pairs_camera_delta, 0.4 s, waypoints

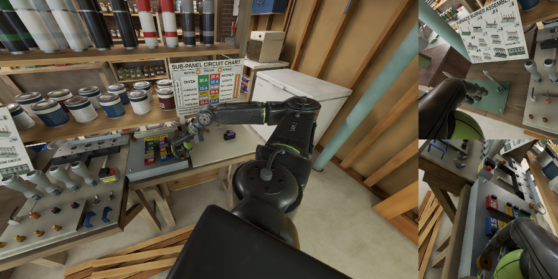R -117 70 615, -1 77 64, -100 -3 2, 9, tips 12 30 124, 18 64 125, 6 44 70, -10 41 62, -22 41 56. L -551 125 184, 0 77 64, 88 31 -37, 96, tips 15 12 123, 21 -106 124, 4 -106 125, -13 -107 122, -28 -104 102. Base. Head -61 40. Camera 1360, 0 -77 -64

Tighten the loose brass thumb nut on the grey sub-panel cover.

R: position x=+0 y=-1 z=+0 rotation rx=-0.4 ry=+0.4 rz=-0.4 grip=+6 thumb thumb_x=+4 thumb_y=-4 thumb_z=+0 index index_x=-3 index_y=+6 index_z=+0 middle middle_x=+0 middle_y=+0 middle_z=-1 ring ring_x=+0 ring_y=+0 ring_z=+0 little little_x=+1 little_y=+0 little_z=+0 | L: position x=+1 y=+0 z=+0 | base forward=+0 left=+0 turn_left=-0.1
